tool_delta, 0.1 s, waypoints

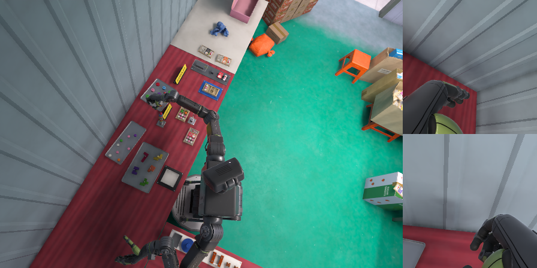R -134 1603 760, -33 89 -32, -76 -5 64, 12, tips 17 28 106, 17 66 108, 7 44 74, -10 40 66, -22 39 59. L -199 1336 -131, -90 18 39, 29 -42 86, 96, tips 15 12 123, 21 -106 124, 4 -106 125, -13 -107 122, -28 -104 102. Base. Camera 1761, 13 93 33, 99 -14 0

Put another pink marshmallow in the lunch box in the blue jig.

R530510516503497492500t500500500i500500500m500500500r499501499l500500500 L500500500500500500500 B500501500
